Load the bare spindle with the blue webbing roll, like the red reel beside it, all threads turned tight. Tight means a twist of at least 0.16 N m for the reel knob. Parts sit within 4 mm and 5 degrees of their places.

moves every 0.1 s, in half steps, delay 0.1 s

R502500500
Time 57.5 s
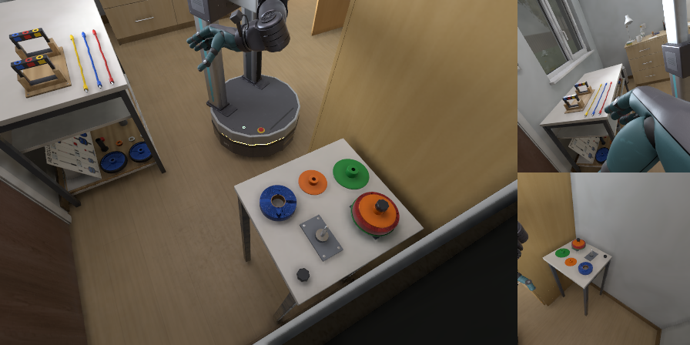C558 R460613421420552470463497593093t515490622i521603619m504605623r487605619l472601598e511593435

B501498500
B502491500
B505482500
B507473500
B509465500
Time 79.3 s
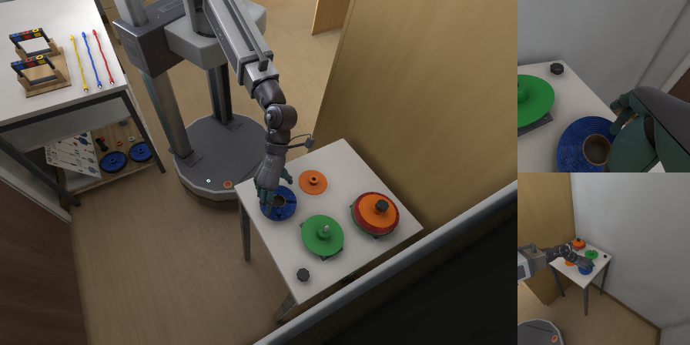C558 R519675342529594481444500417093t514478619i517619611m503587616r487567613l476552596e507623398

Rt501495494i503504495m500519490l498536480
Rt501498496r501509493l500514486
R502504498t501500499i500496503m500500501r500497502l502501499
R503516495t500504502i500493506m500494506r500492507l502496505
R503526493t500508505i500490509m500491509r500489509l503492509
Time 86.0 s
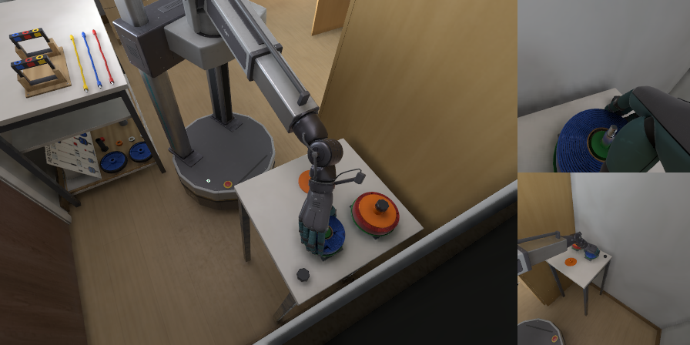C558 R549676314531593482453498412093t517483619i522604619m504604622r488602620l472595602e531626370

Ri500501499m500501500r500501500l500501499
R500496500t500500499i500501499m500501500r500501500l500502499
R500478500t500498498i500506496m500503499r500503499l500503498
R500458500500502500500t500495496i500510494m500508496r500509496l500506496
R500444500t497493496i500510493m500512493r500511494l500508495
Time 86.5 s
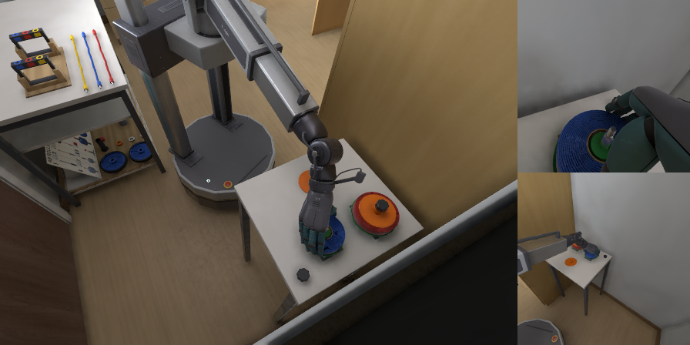C558 R549674314531593482454498411093t516480618i522608617m504607622r487604619l472597601e531625370

R502438500t498493496m500511493r500513492l499516489
R502442500t500497499i499504496m500508495r500507495l499512491
R500452498r500506496l499509492
R500472498m500501499l499504496
Ri500500499
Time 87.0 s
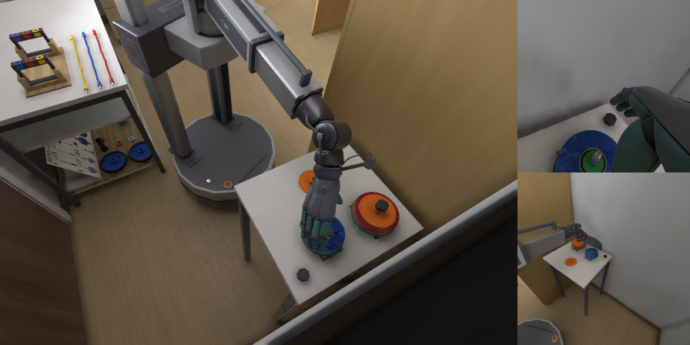C558 R549659314531593482453498412093t515474614i521619610m504621614r487619611l471613589e531612370

hold
hold
Rl501500501
Rt500502502i499498502m500494502r500499500
Rt502507504i497493505m500469505r500480507l500494505
Rt502512506i496488508m500437495r500446505l502469515
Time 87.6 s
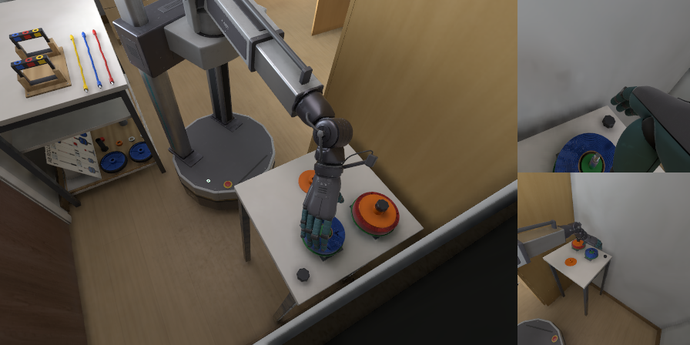C558 R549658314531593482453498412093t515474615i520618610m504617615r487620610l471615588e531611370

Rt500514506i496487507m501432480r502421480l506436507
Rt499511504m502450474r503435466l509429483
Rm502477480r503464465l508451473
Rt501502501m501492490r501490485l505479476
Rt499500500m501495492r501498496l502495492
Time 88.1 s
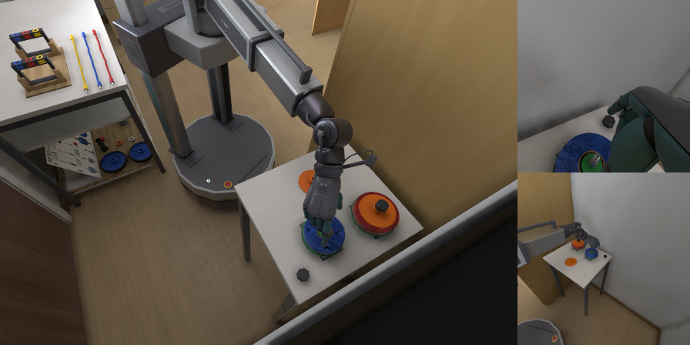C558 R549658314531593482453498412067t515490622i516604618m506540593r490534584l479537581e531611370

R501502504t500502500i500498501r501498496l503497493
R499508527t499506500i499495502r501498495
R498518553500502500500t500509500i499492503
R498526576500506498500t500510500i500491503
R498528586500508498500t500510500i500492502
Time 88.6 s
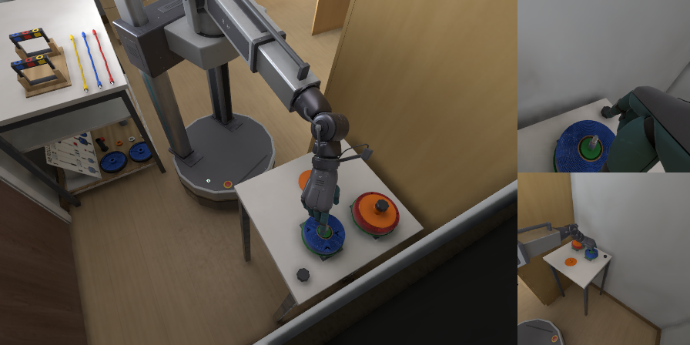C558 R549661322531593481452498412055t515497622i515598620m506536587r491531579l482532571e531613376

R497530588500510498500t500511500i500492502
R497532588502510498500t500511500i500491502
R497532588501508496500t500509500i500489501
R496532586500508498500t500506500i500495501
R499530580500508498500t500504500i500496500
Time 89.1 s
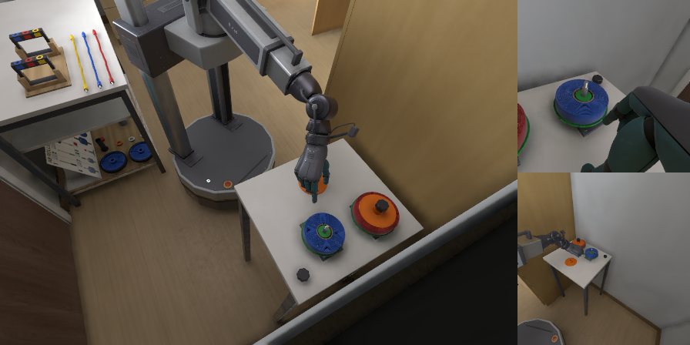C558 R548669347532592477444499417032t515512622i515583623m506536587r492531578l482532571e529619400

R499528569502508498500t500496500i500496500
R498530551t500501499i500489500m500499498r500499497l501500498
R498528533502502500500t500497500i500499500m500501500r500500499l501500500
R501518516t500502500m500501501
Rt500502500m500501501l500500501
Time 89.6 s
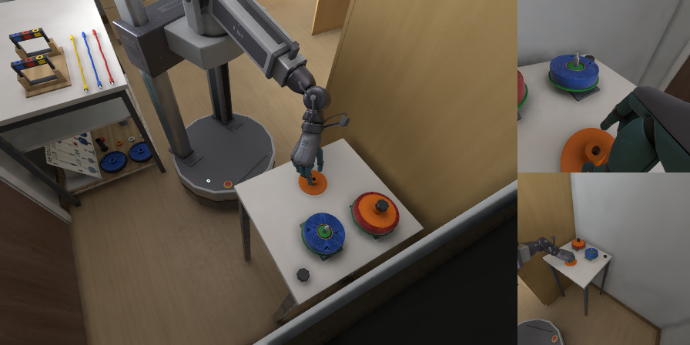C558 R547677362532591476440500420029t515513622i516577623m506536586r492531577l482532570e529625415

hold
R500500498
R500502498t500501500i500498500
R501516496t500504500i500494500l501501500
R501528494t500508500i500491500
R501526496t500511500i500490500
